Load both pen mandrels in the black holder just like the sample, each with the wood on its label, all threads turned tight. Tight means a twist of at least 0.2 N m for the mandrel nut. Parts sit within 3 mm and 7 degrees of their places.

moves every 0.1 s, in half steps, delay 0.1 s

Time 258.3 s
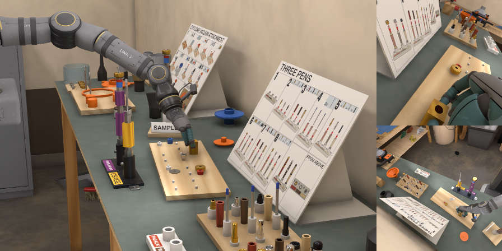C517 R507638652535594504511500401009t514523591i515553592m506537556e417565700

R479408478500496500500
R465396463500492500500
R453392452500490500500
R445392446500488500500
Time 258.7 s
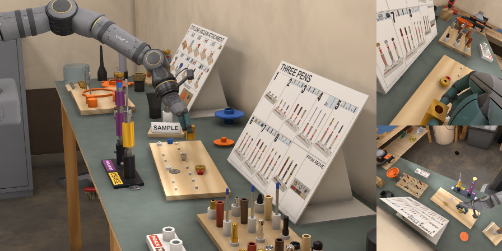C517 R504625649535593505513500401009t514523591i515553592m506537556e415553702

R443394442500488500500
R441394441499488502500
R441394441499490502500
R443392442500490503500
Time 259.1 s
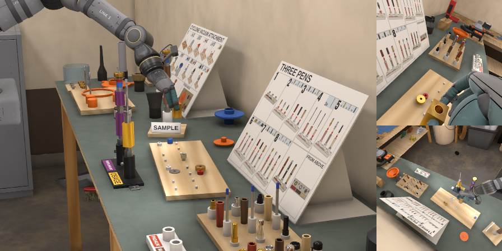C517 R495607640535593507520500402009t514523591i515553592m506537556e409535699

R444392441502490501500
R442394440502488501500
R439398437500488500500
R434408434500488500500
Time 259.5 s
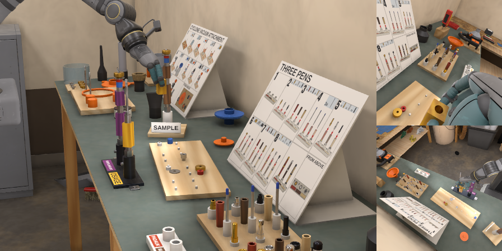C517 R486589630534593509526500403009t514523591i515553592m506537556e399520692

R429420427500488500500
R427442424500488500500
R427468426499490502500
R439492437499492502500
